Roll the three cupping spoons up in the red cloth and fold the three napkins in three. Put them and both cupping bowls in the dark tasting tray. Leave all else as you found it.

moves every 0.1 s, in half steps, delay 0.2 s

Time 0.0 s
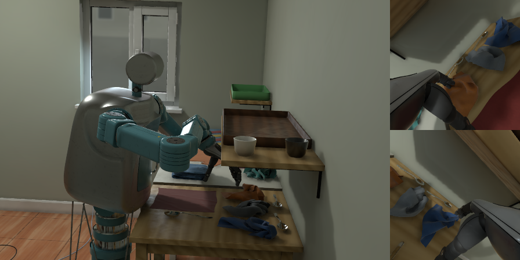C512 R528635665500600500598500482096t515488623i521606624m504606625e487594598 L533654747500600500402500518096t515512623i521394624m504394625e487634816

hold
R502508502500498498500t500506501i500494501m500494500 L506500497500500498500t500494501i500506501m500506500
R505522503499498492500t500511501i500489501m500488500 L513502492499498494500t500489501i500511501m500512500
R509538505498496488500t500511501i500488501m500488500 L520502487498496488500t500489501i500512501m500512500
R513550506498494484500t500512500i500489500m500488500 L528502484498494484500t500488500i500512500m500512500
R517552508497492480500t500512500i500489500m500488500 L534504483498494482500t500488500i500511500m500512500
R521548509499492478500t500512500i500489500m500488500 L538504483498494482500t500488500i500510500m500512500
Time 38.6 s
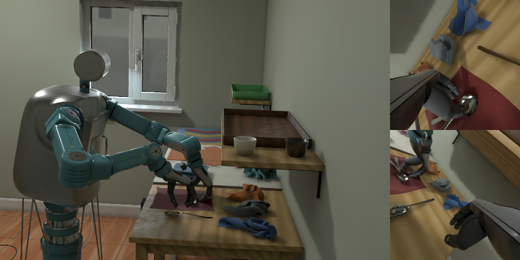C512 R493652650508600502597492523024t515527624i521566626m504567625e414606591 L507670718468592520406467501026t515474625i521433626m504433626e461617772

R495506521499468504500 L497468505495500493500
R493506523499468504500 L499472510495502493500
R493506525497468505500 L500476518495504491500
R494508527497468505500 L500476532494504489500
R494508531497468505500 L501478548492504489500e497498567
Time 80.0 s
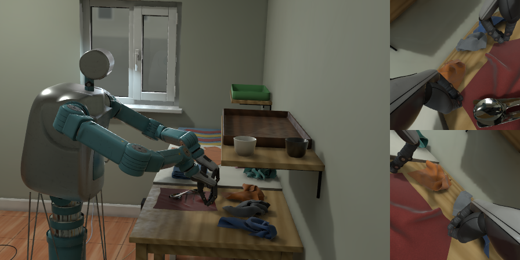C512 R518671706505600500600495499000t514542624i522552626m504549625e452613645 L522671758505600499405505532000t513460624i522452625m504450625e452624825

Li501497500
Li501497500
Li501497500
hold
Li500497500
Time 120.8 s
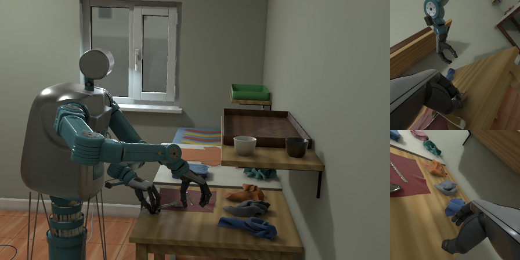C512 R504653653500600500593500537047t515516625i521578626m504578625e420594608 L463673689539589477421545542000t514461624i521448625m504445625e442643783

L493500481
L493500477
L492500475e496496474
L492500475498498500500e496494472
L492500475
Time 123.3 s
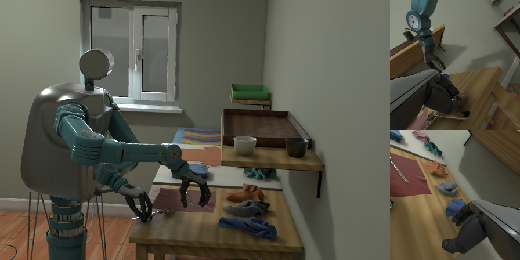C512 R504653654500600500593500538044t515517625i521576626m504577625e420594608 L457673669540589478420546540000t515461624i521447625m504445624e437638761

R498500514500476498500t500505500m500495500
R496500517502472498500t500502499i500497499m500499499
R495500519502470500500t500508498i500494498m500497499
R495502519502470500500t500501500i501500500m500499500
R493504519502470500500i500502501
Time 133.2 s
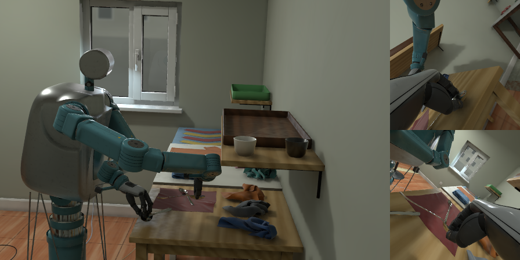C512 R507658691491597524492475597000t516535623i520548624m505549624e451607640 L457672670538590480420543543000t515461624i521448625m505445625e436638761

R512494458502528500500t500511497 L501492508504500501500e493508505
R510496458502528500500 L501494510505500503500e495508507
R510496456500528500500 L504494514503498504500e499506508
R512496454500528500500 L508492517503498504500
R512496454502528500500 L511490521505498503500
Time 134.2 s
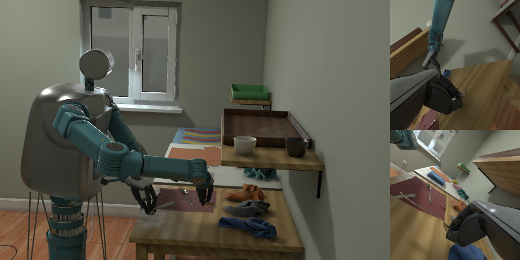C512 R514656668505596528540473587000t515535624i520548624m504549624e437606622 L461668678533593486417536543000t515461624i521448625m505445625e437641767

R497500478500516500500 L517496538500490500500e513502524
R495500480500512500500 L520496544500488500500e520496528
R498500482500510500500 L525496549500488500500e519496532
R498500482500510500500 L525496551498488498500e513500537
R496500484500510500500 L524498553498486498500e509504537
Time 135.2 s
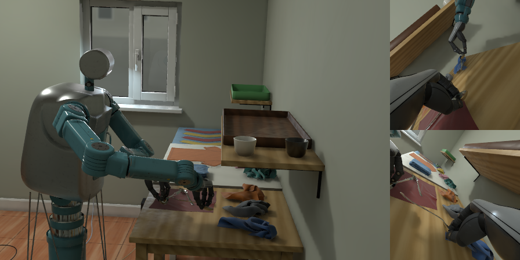C512 R513656658512596526561473574000t515535624i520548624m504549624e426604613 L472666702535593492410536526000t515461624i521448625m505445625e443642783

R483500492500518500500 L511510533497482492500
R481500495500516500500 L508510527497484492500
R481500497500514500500 L508510525497486492500
R484498498500512500500 L507508521497488494500
R488500498502510500500 L506508515497490494500
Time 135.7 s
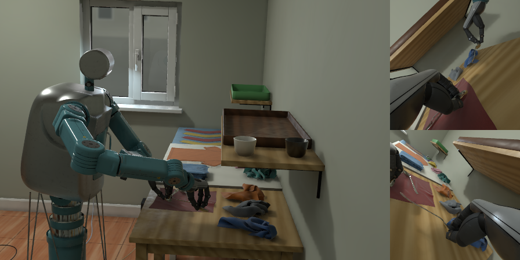C512 R509656656515596524571473565000t515535624i520548624m504549624e419601609 L475667710541591494410541512000t515461624i521448625m504446624e440646788

R490500499502508500500 L504506512499492496500
Re493486495 L501504508500496498500
R498498500500502500500
hold
hold
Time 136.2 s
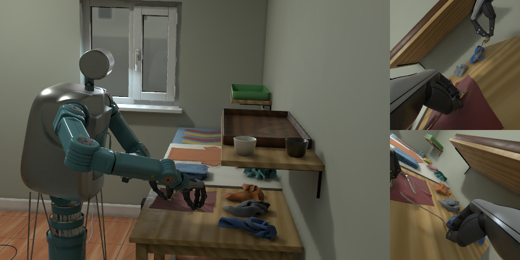C512 R506656656517596523576472559000t515535624i520548624m504549624e415599607 L477669714545589496411545504000t515461624i521448625m504446624e438647790

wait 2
L500504500
L500508500
L500512500
L500512500
L500512500
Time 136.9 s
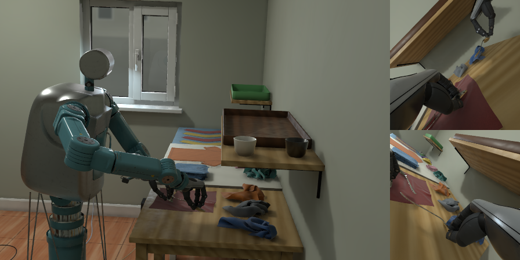C512 R506656656517596523576472558000t515535624i520548624m504549624e416598606 L477670714545589495411545504000t515461624i521448625m504446624e438647790

L500512500
hold
hold
hold
Lt501495499i500503499m500501500
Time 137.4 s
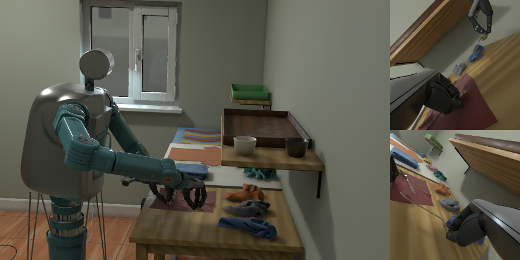C512 R506656656517596523576472558000t515535624i520548624m504549624e416598606 L477673714545589496411545504000t515461624i521448625m504446624e437648791

L498498500t500501500i500501500m500501500
Li500499500m500499500
Lt500501500i500498500m500498500
L500498500t500501500i500497500m500497500
L500496500t500502500i500497500m500497500
Lt500505500i500493500m500495500
Li500493500
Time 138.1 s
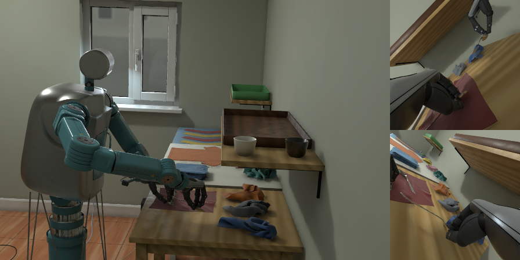C512 R506656656517596523576472558000t515535624i520548624m504549624e416598606 L476673714545589496411545504004t515464625i522445625m504443624e437648791

Lm500497501
Lm500498501
hold
hold
L500486500501498504500t500505500i499495500m500495500e509492495
L500470502503496508500
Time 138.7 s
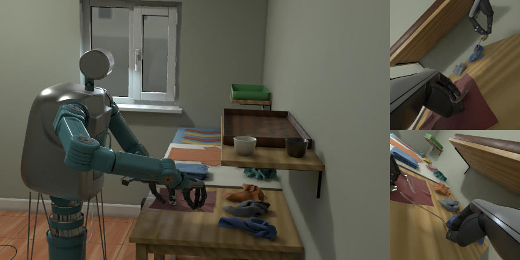C512 R506656656517596523576472558000t515535624i520548624m504549624e416598606 L476672714545589496411545504016t515468624i522438625m504438625e437648791

L503460506504496514500
L507464509502494516500i500499500
L513474518500492518500
L516484528500490518500
L522490539501488520500
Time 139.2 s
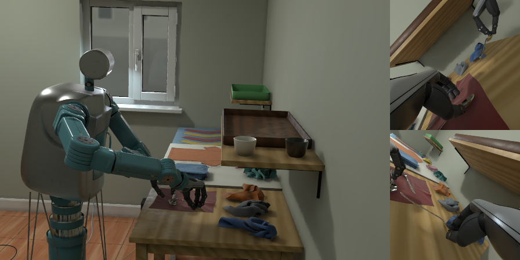C512 R506656656517596523576472558000t515535624i520548624m504549624e416598606 L477666715539592498408539503025t515473624i521433625m504433625e440646788

L529492547499488520500
L531492552499488518500e512492531
L534494556499490518500e515490534
L534496556499490520500
L532498556499488520500
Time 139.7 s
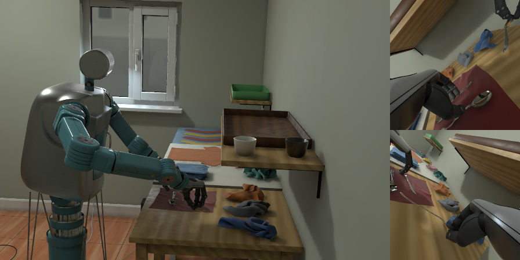C512 R506656656517596523576472558000t515535624i520548624m504549624e416598606 L482663726521598501402521493025t515473624i521433625m504433625e442645793

L529500552499488518500
L527504549499488518500
L525510547497488519500
L524514545497486519500
L522516541496488517500e510488525
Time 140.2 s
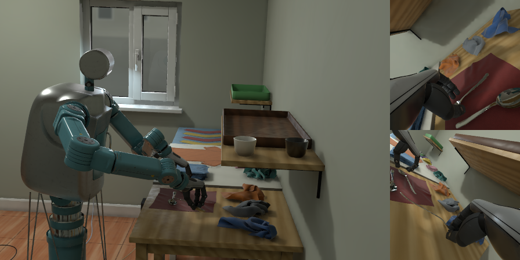C512 R506656656517596523576472558000t515535624i520548624m504549624e416598606 L489662739505600500401505484025t515473624i521433625m504433625e443643800

L519516534498490514500e514482530
L514514526497492510500e511486523
L511510519497494508500
L506504511
hold
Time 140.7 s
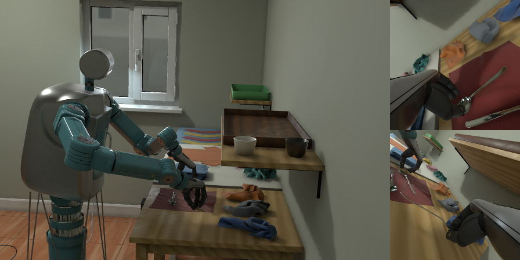C512 R506656656517596523576472558000t515535624i520548624m504549624e416598606 L494666749488599497404488473025t515473624i521433625m504433625e445641806

hold
hold
L502508500502500498500
L502514502503500494500
L502518502503500492500
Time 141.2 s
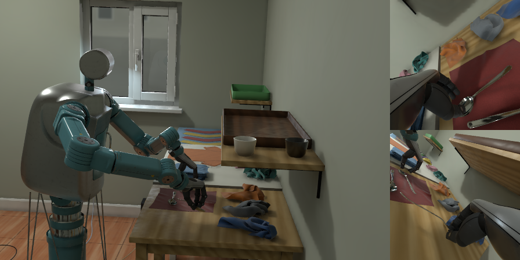C512 R506656656517596523576472558000t515535624i520548624m504549624e416598606 L495667751487599496405486472025t515473624i521433625m504433625e445641807

L502518502503500492500
L500520502503500494500
L500522502
L500518500500500498500
L500514500
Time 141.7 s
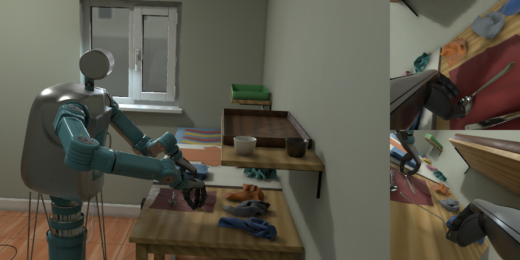C512 R506656656517596523576472558000t515535624i520548624m504549624e416598606 L496672751493600499404493472025t515473624i521433625m504433625e443642808

L500508500
hold
hold
hold
L498500500t500497500i500502500m500503500
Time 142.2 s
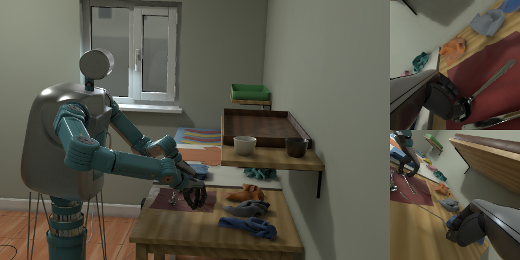C512 R506656656517596523576472558000t515535624i520548624m504549624e416598606 L496674751494600498404493472025t515473624i521433625m504433625e442643808

L496500499t500494500i500505500m500505500
L494500499m500505500
L494500499t500495500i500505500m500505500
L496500499t500495500i500505500m500505500
L496500499t500495500i500505500m500505500
L495500497t500495500i500505500m500505500
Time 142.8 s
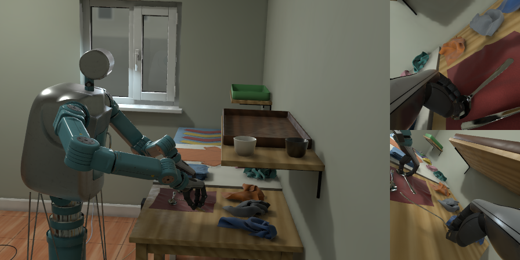C512 R506656656517596523576472558000t515535624i520548624m504549624e416598606 L495674751494600498404493472016t515468624i521437625m504438625e442643808

L496500499t500495500i500505500m500505500
Lt500494500i500500499m500501500
L498502500t500496499i500502499m500501499
Lt501491497i500506498m500504498
Lt502485494i499511497m500506497
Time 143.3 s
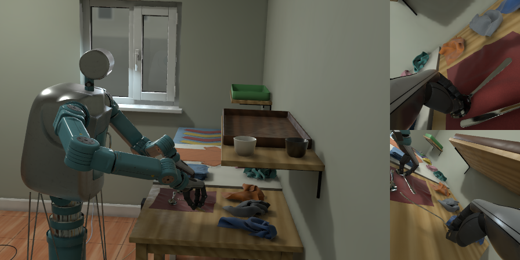C512 R506656656517596523576472558000t515535624i520548624m504549624e416598606 L494674751494600498404493472004t515463625i521443626m504444626e442644808

Lt502481492i499514495m500508497
hold
Lt502485494i499510496
hold
hold
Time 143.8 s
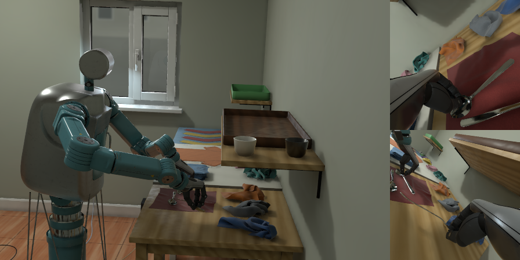C512 R506656656517596523576472558000t515535624i520548624m504549624e416598606 L494674751494600498404493472000t515459624i521446625m504446625e442644808

R493502507500504500500 L500494502498500502500
R486504516500508500500 L500482502496500503500
R477504525500512498500 L502470502495500505500t502485494i500511495
R472502530500514498500 L503464504493500505500
R471504536502516498500 L503470506495502505500
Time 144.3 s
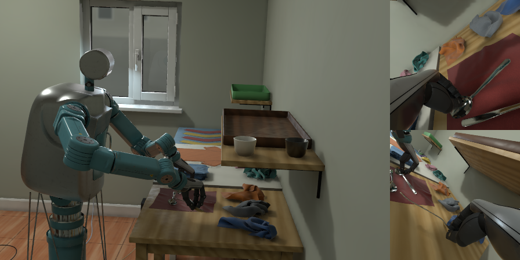C512 R505656657518596522578472556000t515535624i520548624m504549624e415597606 L494672751492600497404492472000t515458623i520446625m504447625e442643808

R469504541503518495500t501510497 L503478510496506503500
R468504545505518495500i500492497 L506482513498508502500
R470504545505518495500t501512496i500491496 L507484519498508502500
R472504544503520495500t501514495i500490495m500495497 L508486527498508502500
R472504546503520495500i500491496 L508488531498508502500e501488534
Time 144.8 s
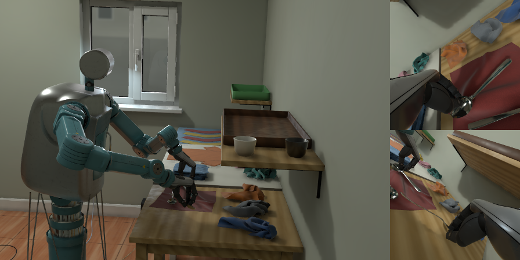C512 R497657667524595521584469544000t515535624i520548625m504549624e410597604 L494665753488599493404487475000t515458624i521447624m504447625e444641810

R472504546503520494500t501510497i500494498m500497498 L509490535498508502500
R474506546503520494500i499495498e502548514 L509492537498508502500
R476506548503520494500t500512496i498494497 L509492537498508502500
R476506548503520495500t500510497i498495498 L509492537496508503500
R478506547503520495500i499494498 L507494537496508503500
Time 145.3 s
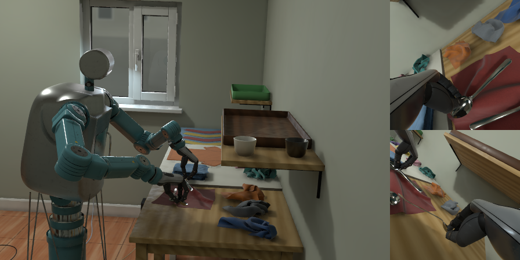C512 R491658677531593519589464529000t516535624i522548625m504549624e409607606 L496662760486599493403485482000t515458624i521447624m504447625e444639818

R481508549503520495500 L503496536498508502500
R485508549503518495500i499492497m501496499 L503496534500510500500
R487510548502516498500 L502496532500510500500
R487512550500514500500 L503496534500510500500
R487514550498514500500e530552556 L503496534500510500500
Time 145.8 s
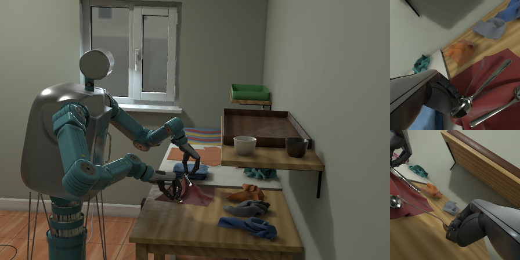C512 R485660690538591516591460511000t515535624i521547625m504549624e413622614 L498661769484598492402483490000t515458624i521447624m504447625e441637826

R487518550498516500500e529550561 L503496534500510500500
R489518550500516500500 L501496534500510502500
R490516548500514500500 L502498532500508500500
R494514543500512500500 L502498530500508500500
R495514537500510500500 L502498526500508500500
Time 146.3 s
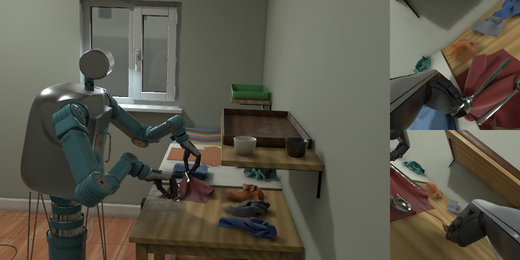C512 R482663703541591510591459498000t515534624i520547624m504548625e420636629 L499660778483598494401483499000t515458624i521447624m504447625e438634834

R496512531500508500500 L501498524500506500500
R497510525500508500500 L500500516500504500500
R499508520 L500500514i499510496m501506497
R500504512500502500500 L501500508500502500500
R499502504t501511497m500496497
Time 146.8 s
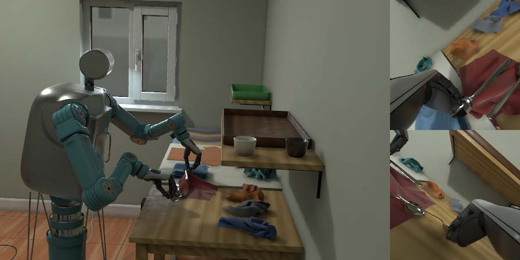C512 R481667712542591506591459489000t515534624i520547624m504548625e422644642 L499659785483598495402483505000t515458624i521447624m504447625e435632839

hold
hold
hold
R500498484
R500498468500500502500e498484468
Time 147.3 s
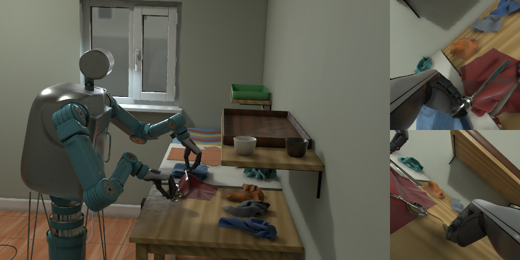C512 R481668715542591505590459488000t515534624i520547624m504548624e423645643 L499659787483598495402483507000t515458624i520447625m505447625e435632840

R499498452501500504500
R500496441501498504500
R499496436501498504500
R499498434499498504500
R499498436499500506500
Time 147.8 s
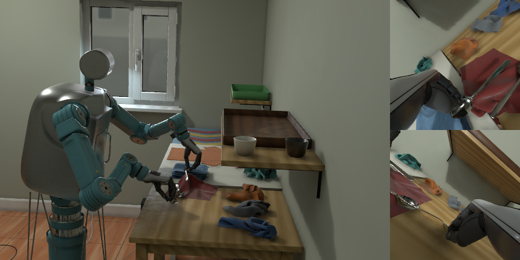C512 R480667705540592506591461488000t515534624i520547624m504548624e420641634 L499659786483598495402483507000t515458624i520447625m505447625e435632840

R499498436501500506500e476450443
R499498436501498504500
R499498437501498504500
R497498438501498504500
R500498439501498504500
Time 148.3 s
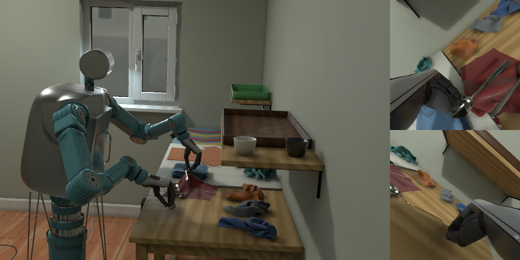C512 R480667690536593506593465489000t515534624i520547624m504548624e413629619 L499659787483598495402483507000t515458624i520447625m505447625e435632840

R498500440501498504500
R498500440501500504500
R498498440501500506500
R498500442501498506500
R498508444501498506500
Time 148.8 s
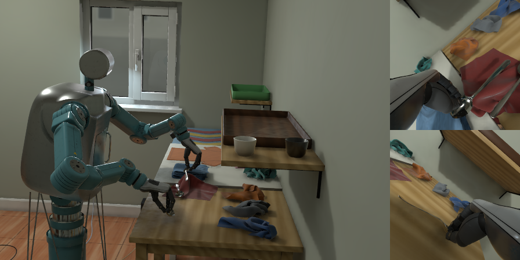C512 R479667672532594507595469491000t515534624i520547624m504548624e404616608 L499659786483598495402483507000t515458624i520447625m505447625e435632840

R497516448501500506500t501512497m500497499
R498522454501500506500
R499524462
R500520470499500504500
R499516480
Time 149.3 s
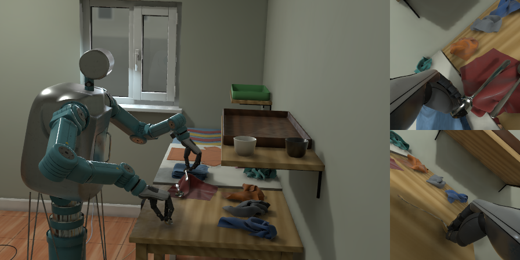C512 R478670658527596508596474492000t515534625i520547624m504548624e398605603 L499659786483598495402483507000t515458624i520447625m505447625e435632840

R499508490
hold
R500502498t501514495i500493497m501496498
Rt502516495i500492497
Rt502518494i499491496m501495497
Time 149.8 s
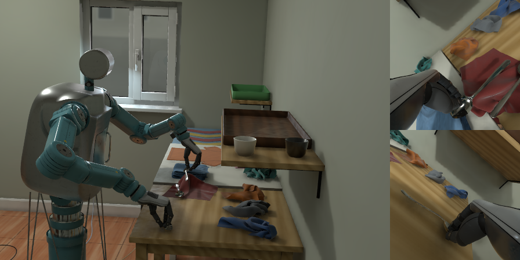C512 R478673654525597508597476492000t515534625i520547624m504548624e396603603 L499659787483598495402483507000t515458624i520447625m505447625e435632840

Rt500509497i499495498m500497498
Rt499500500i500501500m499500500
Rt500499500m500501501
Rt500499500i500503501m500503501
Rt500499499i500504501m500504500
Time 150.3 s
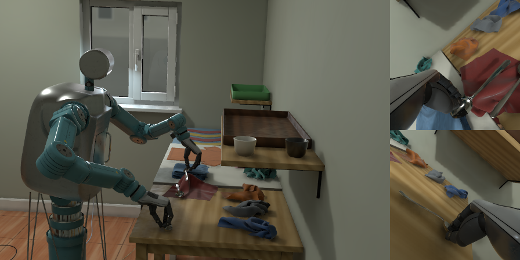C512 R478673654525597507597476492000t515533625i520546624m504548624e396604603 L499659787483598495402483507000t515458624i520447625m505447625e435632840

Rt500499499i500508502m500504500
Rt500494499i500517500m500512500
Rt500491500i500521502m500515501
Rt500494500
Rt500499500i501507500
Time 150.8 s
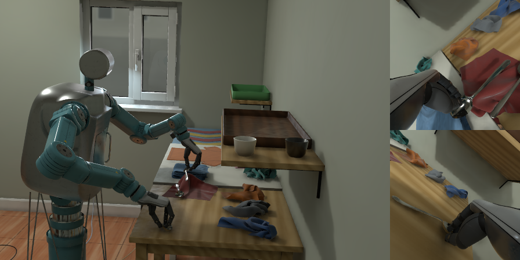C512 R478673654525597507597476492009t515529624i520552626m504555624e396604603 L499659786483598495402483507000t515458624i520447625m505447625e435632840

Rt500503500
Rt500504500
hold
hold
R502486500500500502500
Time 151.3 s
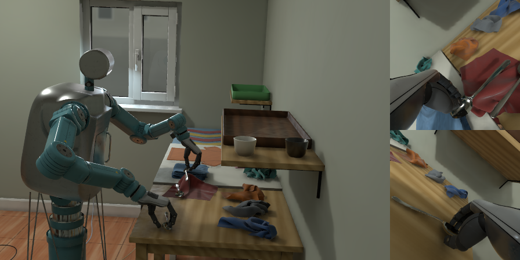C512 R478673654525597507597476492026t515525624i521566625m504566625e396604603 L499659786483598495402483507000t515458624i520447625m505447625e435632840

R502470502499498504500
R503462504497498506500
R505464507497500506500
R510474515497500506500
R516482526499498506500
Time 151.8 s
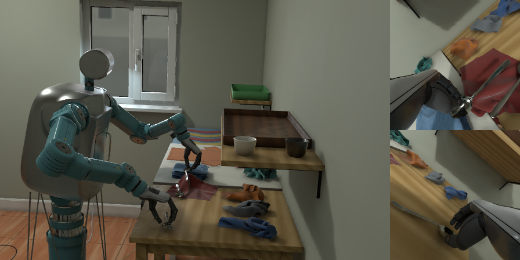C512 R479668654522597507597478493024t515527624i521566625m504567625e397601602 L499659786483598495402483507000t515458624i520447625m505447625e435632840

R522488541499500506500e540528513
R527490553499500506500
R531490564497500506500
R534492570497500506500
R534494574499500504500
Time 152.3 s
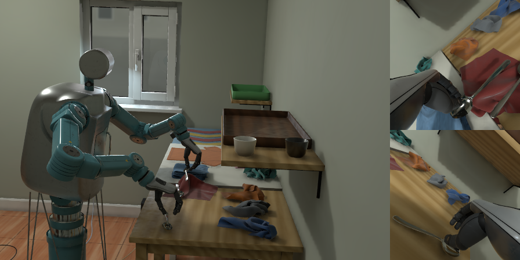C512 R483663662517598505598484493024t515527624i521566625m504567625e405606605 L499659786483598495402483507000t515458624i520447625m505447625e435632840

R534496574499500504500
R532498570499498506500
R529498567499500506500 Lt503486495i500511496
R527500565499500506500e560520552
R527500563499500504500e556514553
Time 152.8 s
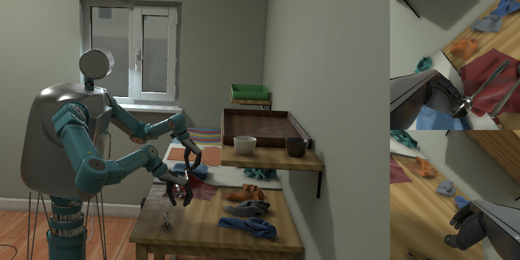C512 R492662681511599503599489494024t515527624i521566625m504567625e423619618 L499659786483598495402483507000t515458624i520447625m505447625e435632840

R529500561499500504500
R529502563499500504500
R527504563499500506500
R527504563499500506500
R527504563
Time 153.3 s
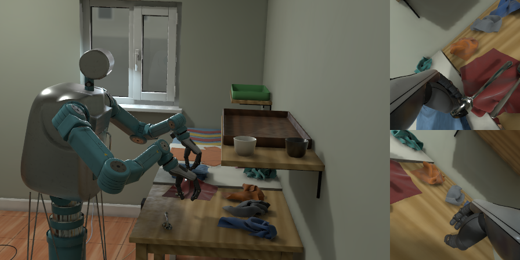C512 R499662697506600502600494494024t515527624i521566625m504567625e437624633 L499659786483598495402483507000t515459624i522447625m505447625e435632840

R527504563501500504500
R523506561499500506500e535496560
R521506562499498506500
R516506560499498504500
R514508561501500504500
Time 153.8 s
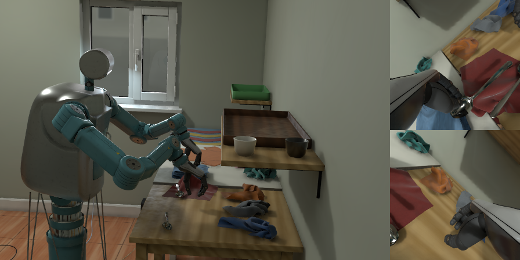C512 R505664714500600501600500494024t515527624i521566625m504567625e447625649 L499659786483598495402483507000t515459624i522447625m505447625e435632840

R510510555501500504500
R507512552
R504516544
R502522540500500500500
R500524532
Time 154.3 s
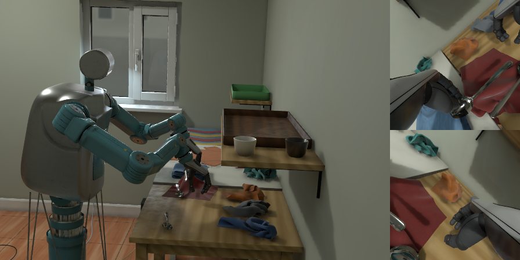C512 R509666729496600501600504494024t515527624i521566625m504567625e452625665 L499659786483598495402483507000t515459624i522447625m505447625e435632840

R502522528
R501518522
R500514516
R499508508
hold
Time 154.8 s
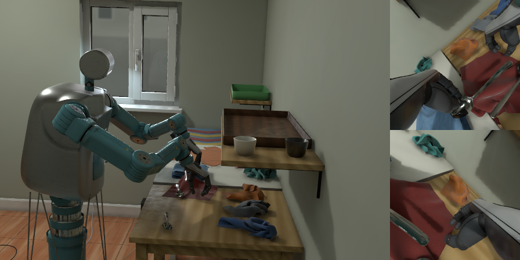C512 R509672737496600501600504494024t515527624i521566625m504567625e452627673 L499659786483598495402483507000t515459624i522447625m505447625e435632840

R500500500
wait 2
Rt500494500i500506500m500506500
Rt500490500i500510500m500510500
Rt500492500
hold
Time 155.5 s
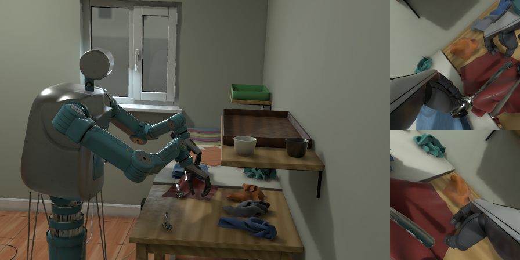C512 R509673738496600501600504494031t515524624i521570625m504570625e452627674 L499659786483598495402483507000t515459624i522447625m505447625e435632840

hold
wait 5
R500502500
R500504500
R500506500
R500508500
